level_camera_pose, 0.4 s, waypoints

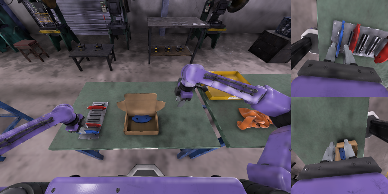R 202 464 347, 0 100 0, 2 0 -100, 31. L -400 618 243, 0 100 0, -1 0 100, 26. Base. Head 0 50. Camera 705, 0 77 64, 100 0 0
R550616337500600500502500400031 L400654311500600500499500600026 B500500500 E500500

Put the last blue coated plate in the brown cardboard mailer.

L400661311500600501499499600025 E501500
